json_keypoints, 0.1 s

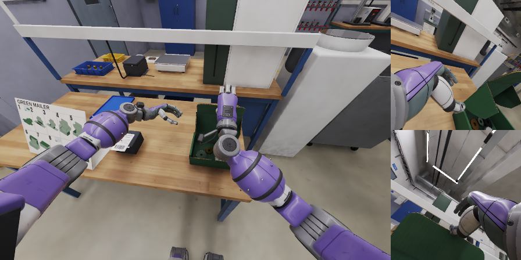R 549 -39 331, 94 0 -33, 33 -1 94, 34, tips 16 31 122, 21 80 125, 4 80 125, -12 81 122. L 567 161 188, -7 -87 -49, -100 8 0, 54, tips 15 -12 124, 21 -81 125, 4 -81 125, -12 -82 122. Base. Head 7 47. Camera 90 10 627, 68 9 -73, 13 -99 0
{"right": {"points": [436.3, -39.2, 371.2, 540.5, -38.8, 305.9, 558.4, -39.3, 356.6], "thumb": [15.6, 31.3, 122.0], "index": [20.7, 80.1, 125.5], "middle": [4.3, 80.2, 125.3], "ring": [-12.0, 81.4, 121.9]}, "left": {"points": [576.2, 265.2, 247.2, 530.4, 164.3, 188.1, 604.4, 158.2, 187.8], "thumb": [14.6, -12.1, 124.3], "index": [20.8, -81.3, 125.1], "middle": [4.2, -81.4, 124.9], "ring": [-12.3, -81.9, 121.6]}, "base": [0.0, 0.0, 0.000], "head": [0.127, 0.823]}

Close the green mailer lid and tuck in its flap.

{"right": {"points": [429.5, -39.0, 345.2, 527.7, -39.0, 264.0, 556.9, -39.4, 344.5], "thumb": [14.7, -1.6, 123.7], "index": [20.7, 80.2, 125.5], "middle": [4.2, 80.3, 125.2], "ring": [-12.1, 81.3, 121.9]}, "left": {"points": [578.0, 265.2, 247.2, 532.1, 164.3, 188.1, 606.1, 158.2, 187.8], "thumb": [14.9, -13.0, 123.9], "index": [20.7, -81.5, 125.1], "middle": [4.2, -81.6, 124.9], "ring": [-12.2, -82.0, 121.6]}, "base": [0.1, 0.2, 0.000], "head": [0.124, 0.823]}
